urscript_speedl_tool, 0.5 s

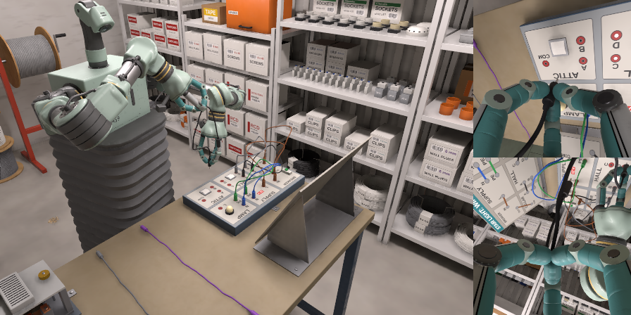R -105 416 1017, 64 74 20, -32 2 95, 0, tips 0 -9 134, 7 4 134, -6 4 134. L -105 667 1123, -17 94 -30, 40 34 85, 7, tips 0 10 145, 10 -6 146, -11 -6 146. Base. Camera 841, -1 50 86, 100 1 0

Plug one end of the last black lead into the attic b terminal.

speedl(in_tool([0.145, -0.034, 0.121, -0.15, 0.08, -0.12]), a=5) # right
rq_move(255) # right
set_thumb([0.000, 0.000, 0.000]) # right
set_index([0.000, 0.000, 0.000]) # right
set_middle([0.000, 0.000, 0.000]) # right
speedl(in_tool([0.005, 0.068, 0.115, -0.04, -0.03, -0.06]), a=5) # left
rq_move(239) # left
set_thumb([0.000, 0.000, 0.000]) # left
set_index([0.000, 0.000, 0.000]) # left
set_middle([0.000, 0.000, 0.000]) # left
set_base([0.000, 0.000, 0.000])
